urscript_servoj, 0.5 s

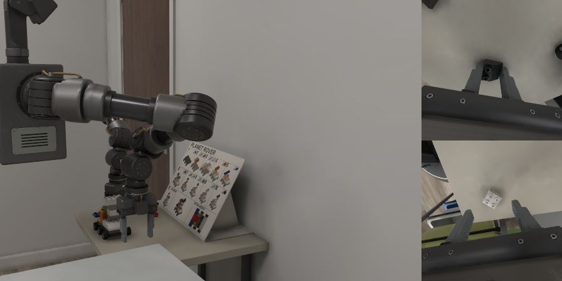R joints 85 42 -124 140 -67 -30 -84, 299 -283 71, 0 0 -100, 100 -6 0, 71. L joints 81 12 -119 106 -62 -17 -53, 404 108 14, 0 0 -100, -82 -57 0, 31. Torso joints 799. Base. Camera -253 -1456 571, 56 81 -16, 82 -57 1
servoj([1.4842, 0.7289, -2.1595, 2.4382, -1.1695, -0.5213, -1.4582]) # right
rq_move(91) # right
servoj([1.4063, 0.2126, -2.0777, 1.8563, -1.0826, -0.3013, -0.9283]) # left
rq_move(183) # left
set_torso([0.799])
set_base([0.000, 0.000, 0.0000])

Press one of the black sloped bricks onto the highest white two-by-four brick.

servoj([1.4851, 0.7316, -2.1592, 2.4390, -1.1692, -0.5208, -1.4604]) # right
servoj([1.4773, 0.1709, -2.0354, 1.9490, -1.1471, -0.2590, -0.6554]) # left
rq_move(209) # left
set_base([0.000, 0.000, 0.0002])
